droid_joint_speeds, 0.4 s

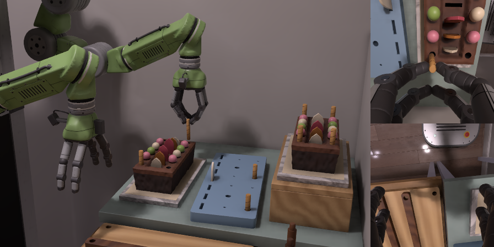R joints -10 -65 94 81 124 143 43, 337 -153 117, 0 0 -100, 0 100 0, 126, tips 18 -74 147, 18 74 147, -18 74 147, -18 -74 147. L joints 3 -29 92 52 66 -154 67, 458 218 153, 1 0 -100, -100 -8 -1, 6, tips 18 11 146, 18 -11 146, -18 -7 144, -18 7 144. Torso joints 750. Base. Camera 920 -1035 587, -34 89 -32, 93 36 0

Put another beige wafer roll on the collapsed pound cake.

[0.00, -0.01, 0.00, 0.01, 0.00, 0.00, 0.00, 0.00, 0.000, 0.000, 0.000, 0.000, 0.000, 0.000, 0.000, 0.000, 0.000, 0.000, 0.000, 0.000, 0.00, -0.01, -0.01, 0.02, -0.01, 0.01, -0.01, 1.00, 0.000, 0.000, 0.000, 0.000, 0.000, 0.000, 0.000, 0.000, 0.000, 0.000, 0.000, 0.000, 0.000, 0.000, 0.000, 0.000]
